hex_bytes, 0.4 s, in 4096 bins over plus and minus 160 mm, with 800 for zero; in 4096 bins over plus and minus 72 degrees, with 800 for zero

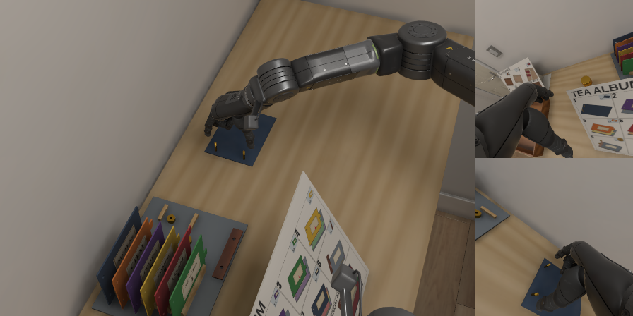R -44 1054 917, 0 100 0, -93 0 36, 61, tips 15 -5 124, 15 98 126, 6 43 74, -10 40 66, -22 39 60. L 31 798 240, 0 100 0, 99 0 13, 96, tips 15 12 123, 21 -106 124, 4 -106 125, -13 -107 122, -28 -104 102. Base. Camera 1116, -2 78 63, 100 2 0

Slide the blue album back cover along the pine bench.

8087EF9518028007F25DC800800800800800800800800800800800800800800800800800800800800800000800800800800800800800800800800800800800800800800800800
